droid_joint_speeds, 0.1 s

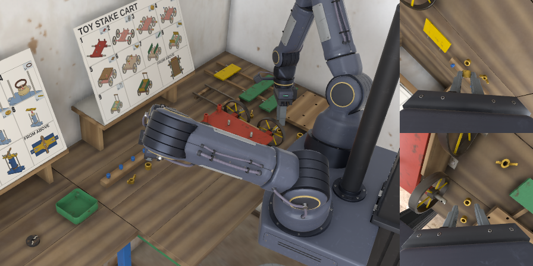R joints 13 33 -28 124 6 28 -69, 273 -329 858, -16 20 -97, 45 -86 -25, 39. L joints 21 57 39 101 -83 34 -86, 544 81 893, 34 -27 -90, -38 84 -39, 19. Torso joints 576. Base. Camera -79 1102 1967, 32 -70 -64, -89 -46 6

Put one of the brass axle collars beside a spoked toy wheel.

[-0.91, 0.60, -0.84, 0.04, 0.00, 0.22, 1.15, 0.65, 0.10, 0.00, 0.19, 0.10, 0.83, 0.26, 0.46, 1.00, -0.001, 0.000, 0.000, 0.00]
